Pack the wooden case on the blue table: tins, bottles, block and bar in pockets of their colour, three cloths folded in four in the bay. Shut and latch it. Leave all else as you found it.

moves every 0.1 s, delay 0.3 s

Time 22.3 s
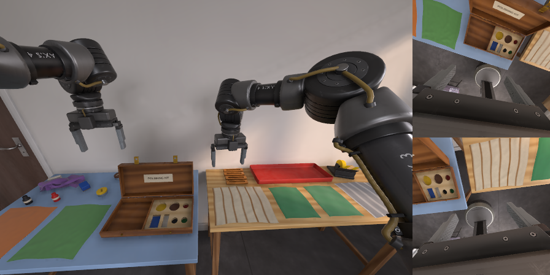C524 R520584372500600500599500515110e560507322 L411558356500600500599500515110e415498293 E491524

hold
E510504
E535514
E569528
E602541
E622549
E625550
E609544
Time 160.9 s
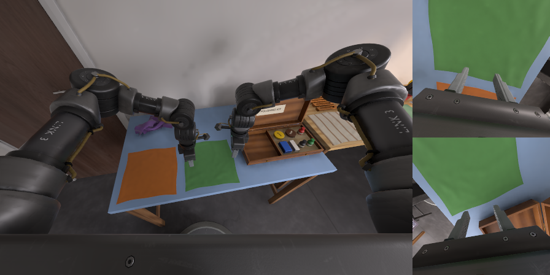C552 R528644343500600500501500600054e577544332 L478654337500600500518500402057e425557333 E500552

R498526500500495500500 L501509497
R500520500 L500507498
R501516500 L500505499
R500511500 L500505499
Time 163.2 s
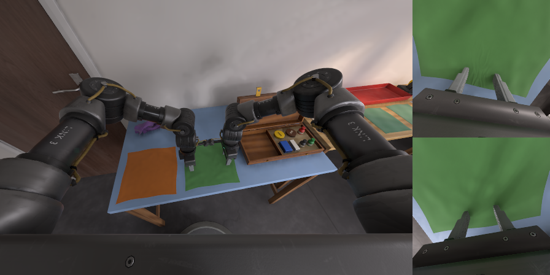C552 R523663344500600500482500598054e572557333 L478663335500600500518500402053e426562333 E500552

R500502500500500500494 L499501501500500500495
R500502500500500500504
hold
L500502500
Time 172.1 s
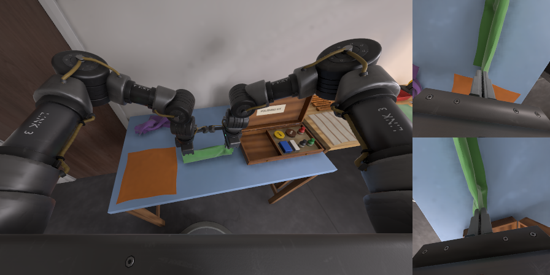C552 R523642349497599515482484597002e576541332 L477642341497599515518516403002e425547333 E500552

R503511488507500501500 L501511487507500501500e523497500
R503513487506500501500 L501512487506500502500e526501500
R503512487506500501500 L502512487506500502500e525506499
R503511487507500501500 L502511488506500502500
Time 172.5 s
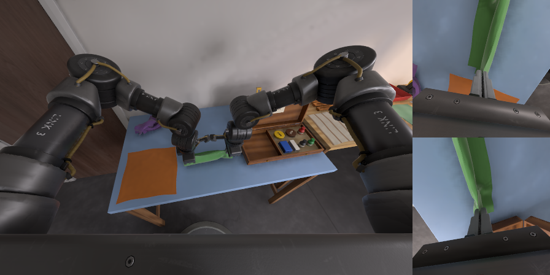C552 R523647344496597524482476595002e577545332 L478647336496597524518524405002e431549333 E500552

R503512487507500501500 L501513487506500501500
R502511487507500501500 L501511487506500501500
R502511487506500501500 L502511487506500501500e532506497
R503512486506500501500 L502511487506500502500e539502494
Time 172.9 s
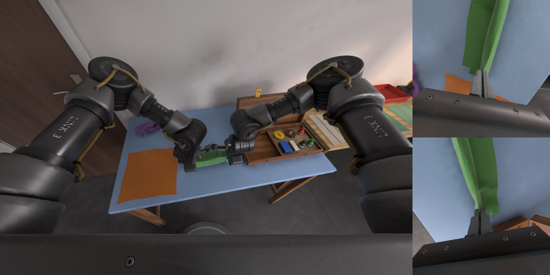C552 R524652339494595531483468593002e576550333 L478652331494595532517532407002e440550333 E500552

R504511487506500501500 L502511487506500502500e538505493
R503510487506500501500e496524499 L502510487506500502500e535512492
R502509489505500501500 L501510488505500501500e528513492
R502508491504500500500 L500509490504500501500
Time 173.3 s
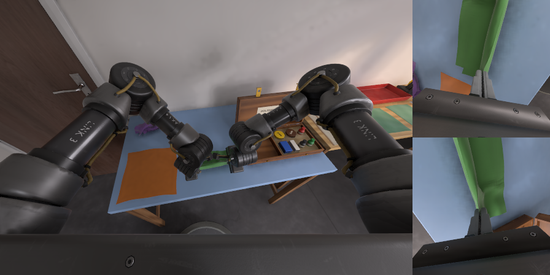C552 R525656334492591540484459590002e573556333 L479656326493591540516541410002e454553331 E500552

R502506494503500500500 L500506493503500501500
R502504495502500500500 L500504495502500501500
R501502497 L500502497
R501501499501500500500
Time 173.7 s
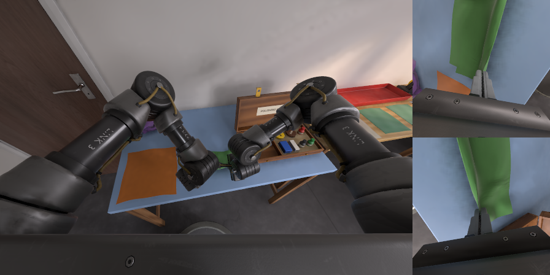C552 R526659330491589545484454587002e571563333 L480659322492589546516546413002e463558328 E500552

hold
hold
R500500500
R500500500500500500510 L499500500500499500510
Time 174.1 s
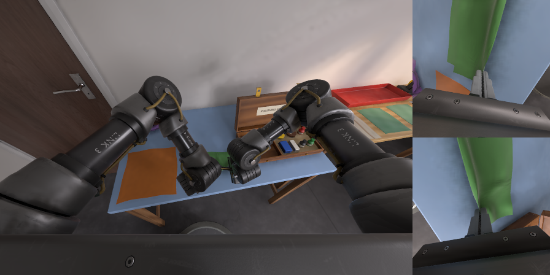C552 R526660329491588547484452586002e571564333 L480660321492588547515548414002e465559327 E500552

R501499500500500500507 L499499500500499500507
R501499500500501500512 L499499500500500500514
R500498500 L500498500
R499499500500500499514 L500498500500500500516
R499498500
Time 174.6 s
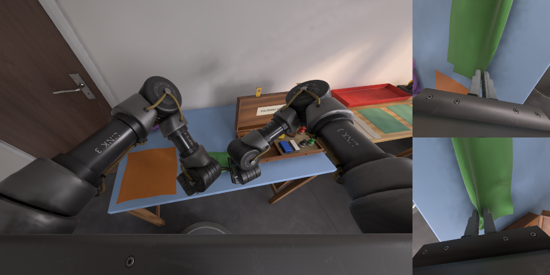C552 R526660329491588547484452586012e571564333 L480660321491588547516548414012e465559327 E500552

R500496498 L501496498
R502490494 L502491493
R502484489 L502484489e515485494
R502478486e476477502 L502479487e525475490
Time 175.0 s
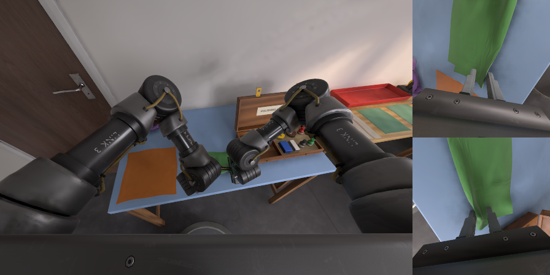C552 R526660329492588547484452586024e569563333 L480660321491588547516548414025e465558327 E500552

R501476488498503501504e478470502 L499476491498500500507e511466496
R502478493495508501500e490469500 L494477496493500499500
R502481497492512501506e504470500 L486479505489500498516
R501482500490514502500e511472499 L479481513487500498500
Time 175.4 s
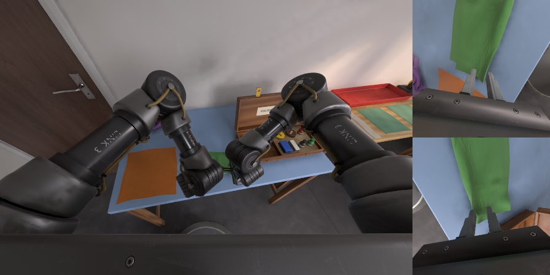C552 R527654325491588547484452586024e562556334 L481654317492588547516548414025e471550325 E500552

R500483500490514502504e515474498 L473482517486500498508
R502484499490515502500 L470484517486500497500
R502482501490514502504 L468481517487500497508
R503484502490514502500 L466484515487500497500
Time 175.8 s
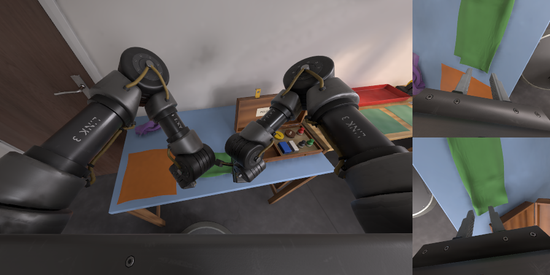C552 R528648324495591540496459591032e563549333 L476648318493593537517538409041e456543329 E500552

R502486504490514502504 L468486512488500498500
R503487506491515502500 L468485510491500498500
R503489507491514502504 L469486507493500499500
R503490509490514502500 L468485505494500499500
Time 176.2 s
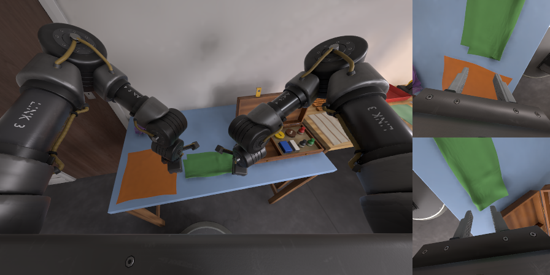C552 R529640324500596527517473595044e572537332 L463639325497598518518518403057e418533330 E500552

R503492511490514502504 L467487504495500499500e461487483
R503493514490514502500 L466487502495500499500e462489482
R502495515492513502500 L467489501495500500500e466491483
R502496515493512502500 L471490500495500500500
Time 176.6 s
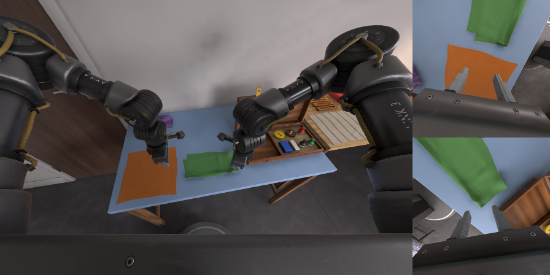C552 R530636327501599514536486592052e579534330 L451634328499600508518508402057e400529324 E500552

R501499512494509501504 L477493499496500500500
R501499510495506501500 L483495499
R501500506497504500500 L489497499499500500500
hold
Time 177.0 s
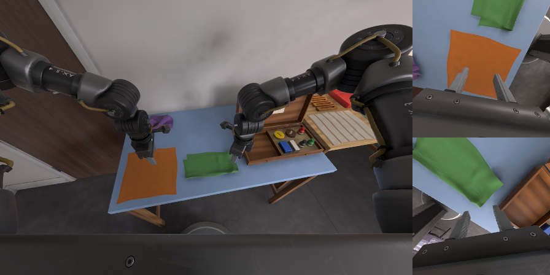C552 R530634332500600505550496587052e583534330 L440630328499600503518503402057e391527319 E500552

R500500501
hold
hold
R495500499500503500500
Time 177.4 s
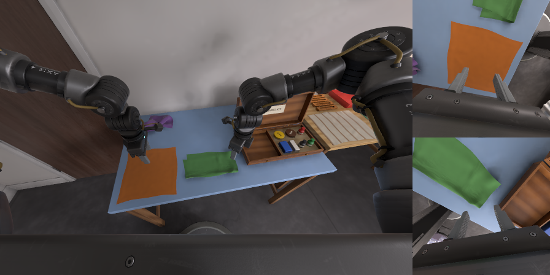C552 R531634335500600500555500583056e584535329 L435629328500600500518500402057e385526316 E500552

R490501499500506500500
R483503499500510500500
R479505500500512500503
R476508500500515500500
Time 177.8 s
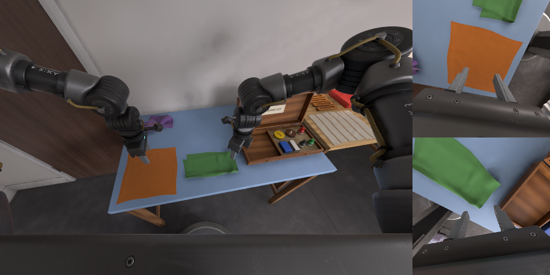C552 R529634335500600500558500581056e582535330 L435629328500600500518501402057e385526316 E500552

R475510501500516500500
R476513500501516500500e477511505
R477515500501516500500e477512504
R478517500500517500500e476515503
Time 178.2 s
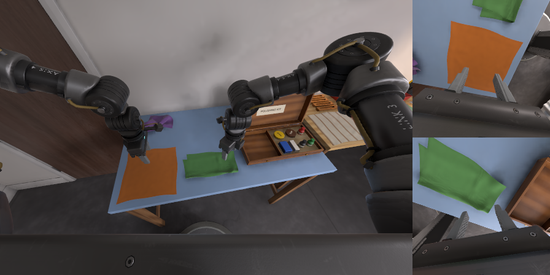C552 R521637335500600500572500569059e574539332 L435629328500600500518500402057e386526316 E500552

R478519500500517500503
R480519500500516500500 L500499500
R481521500500516501500
R482523500500516501500
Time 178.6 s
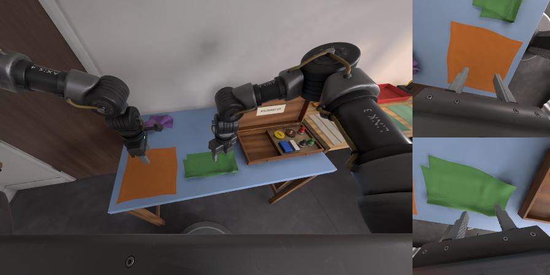C552 R513642335500600500584500554059e567542333 L435629328500600500518501402057e386526316 E500552

R484526500500515500500
R486526500500513500500
R489524501501511500500
R492519501501508500500
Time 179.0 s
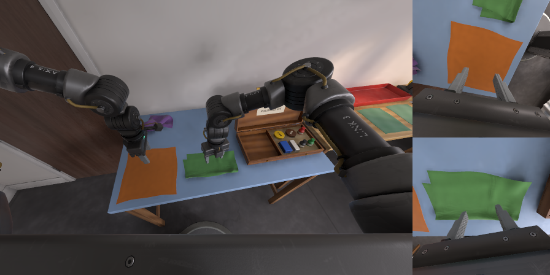C552 R506650335500600500593500536062e560550334 L435628328500600500518501402057e385526316 E500552

R495515500501505500500
R498510500500503500500e499513499
R500508500e502514499
R500506500e502512499
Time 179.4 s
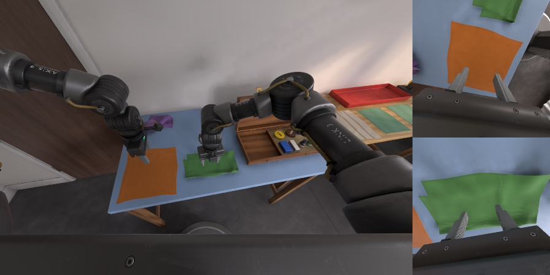C552 R501659335500600500597500522062e554560333 L435628328500600500518501402057e386526316 E500552

R500506500
R500505500
hold
R500501499
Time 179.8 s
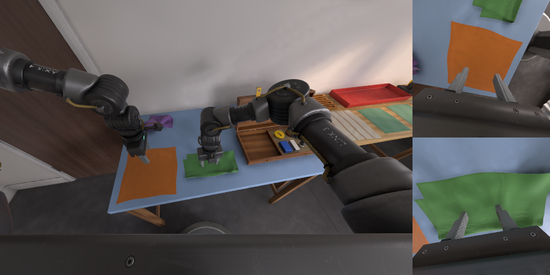C552 R501662335500600500598500521062e555564333 L435628328500600500518500402057e385526316 E500552

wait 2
R500501500
R500502500500500500492
hold
R500502500
hold
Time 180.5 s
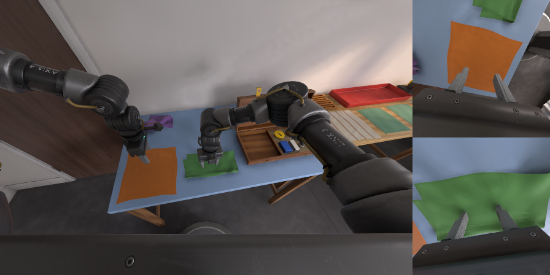C552 R501663335500600500598500521062e555565333 L435628328500600500518500402057e386526316 E500552

R500502500500500500495
hold
R500502500500500500494
hold
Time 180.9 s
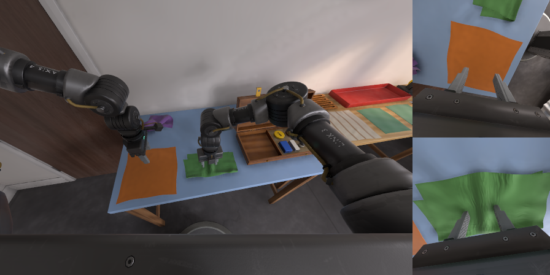C552 R501663336500600500598500521055e555565333 L435628328500600501518501402057e386526316 E500552

R501502500500500500494
hold
R501502500500500500495
hold
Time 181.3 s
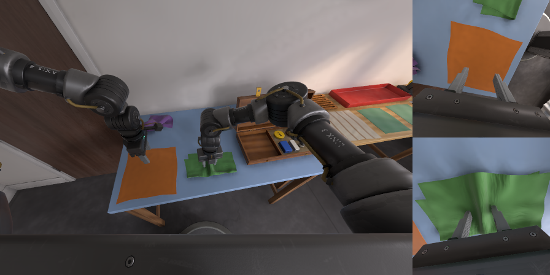C552 R501663336500600500598500521045e555565333 L435628328500600500518501402057e386526316 E500552

R500502499500500500494
hold
R500502499500500500494
hold
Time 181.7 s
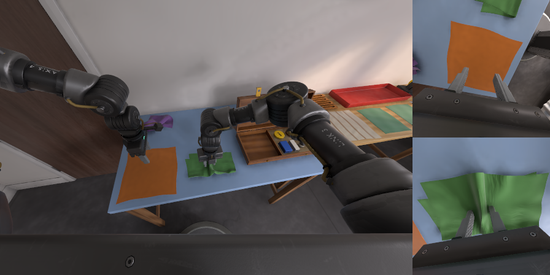C552 R501663336500600500598500521030e555565333 L435628328500600500518501402057e386526316 E500552

R500502500500500500495
hold
R500502500500500500493
hold
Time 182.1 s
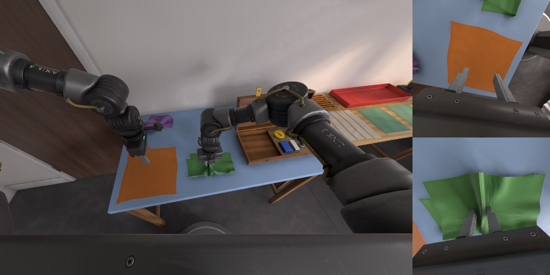C552 R501663335500600500598500521020e555565333 L435628328500600500518501402057e386526316 E500552

R500502500500500500495
hold
R500502500499500500497
hold
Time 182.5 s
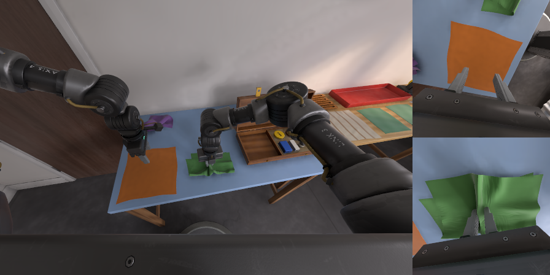C552 R501663336500600501598500521010e555565333 L435628328500600500518501402057e385526316 E500552

R499502500500500500503
hold
hold
R500502499
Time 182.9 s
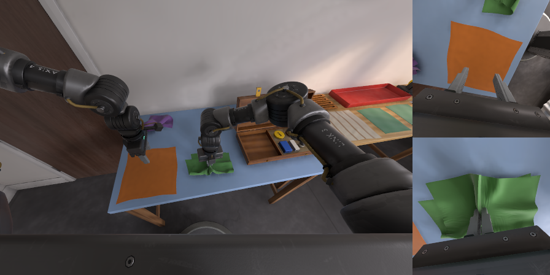C552 R501663336500600500598500521004e555565333 L435628328500600500518501402057e385526316 E500552

R500502499500500501497
hold
hold
hold
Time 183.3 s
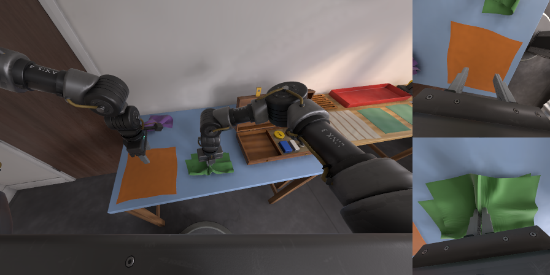C552 R501663335500600501598500521005e555565333 L435628328500600500518501402057e385526316 E500552

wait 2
R500499500
R500495500
R500489501
R500484501
R500481501
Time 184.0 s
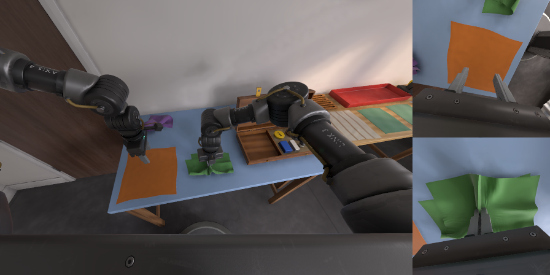C552 R501663335500600500598500521003e555565333 L435628328500600500518501402057e386526316 E500552

R501481501
R501481502
R501481503
R501481503
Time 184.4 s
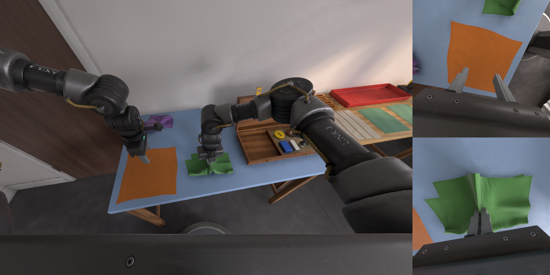C552 R501657336500600500598500521003e556560333 L435628328500600500518500402057e385526316 E500552

R502481503e501483502
R503481504
R504481505
R504482505
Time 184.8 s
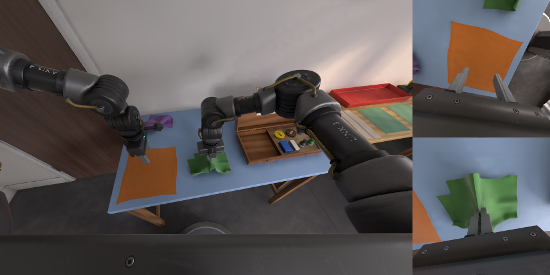C552 R502650337500600500598500521003e558555333 L435628328500600500518500402057e386526316 E500552

R505483506
R507483507
R507483508
R508483508
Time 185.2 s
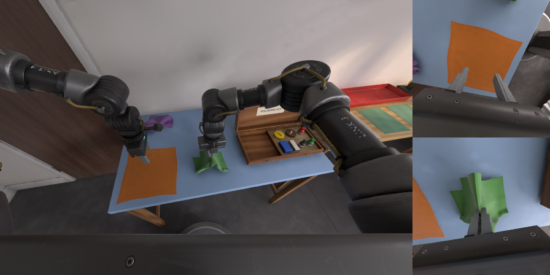C552 R503643338500600500598500521003e560550334 L435629328500600500518500402057e386526316 E500552

R508483509
R510483510e506480498
R510484510e504475497
R509486509e504478497
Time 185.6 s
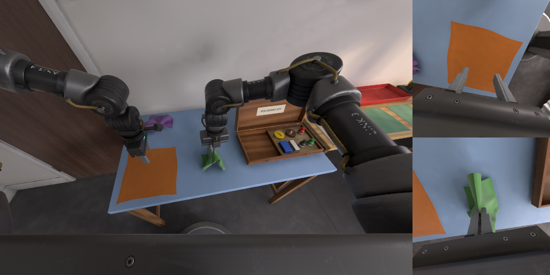C552 R506636341500600500598500521003e563545333 L435629328500600500518500402057e386526316 E500552

R507488508
R505492506
R505494505
hold
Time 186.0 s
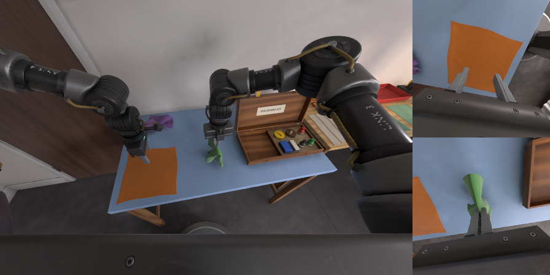C552 R509631345500600500598500521003e565538332 L435629328500600500518501402057e386526316 E500552

hold
hold
hold
hold
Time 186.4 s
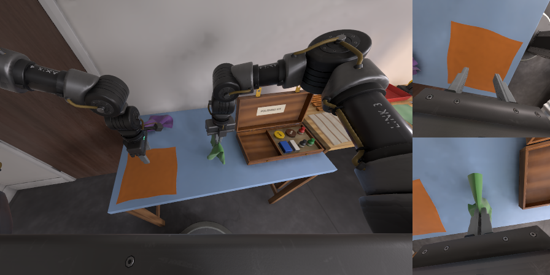C552 R511629347500600500598500521003e566537332 L435629328500600500518500402057e385526316 E500552

R500500500
hold
hold
hold
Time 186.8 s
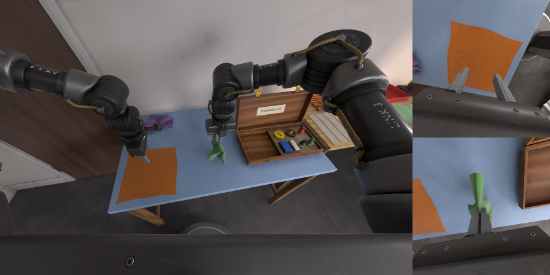C552 R511629347500600500598500521003e566537332 L435629328500600500518500402057e386526316 E500552

hold
hold
hold
hold
